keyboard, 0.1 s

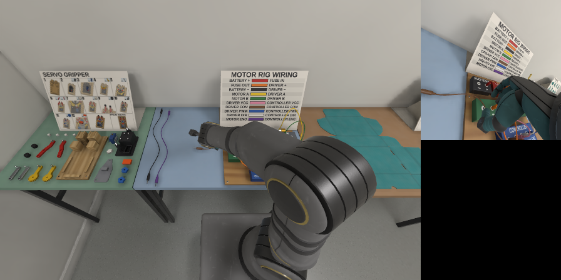R 47 552 414, -3 100 7, 60 -4 80, 17, tips 14 19 90, 14 60 91, 5 37 63. Base. Head 0 52. Camera 701, 0 79 62, 100 0 0

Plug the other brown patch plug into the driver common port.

> a14 f3 w7 i3 e1 j4
